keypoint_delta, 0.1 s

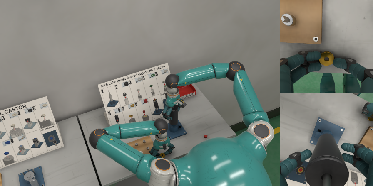R 74 1270 1179, 1 100 0, -68 0 -73, 58, tips 0 -38 136, 12 37 137, -12 37 137. L 2 1402 1007, 0 100 -1, 93 0 37, 21, tips 0 21 130, 12 -18 131, -12 -16 131. Base. Camera 1404, -6 68 73, 100 8 0

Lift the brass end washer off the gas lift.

R500500500494500493506499507t500504495i500495494m500494494 L500500500497500498505500501t500500499i500501500m500501500
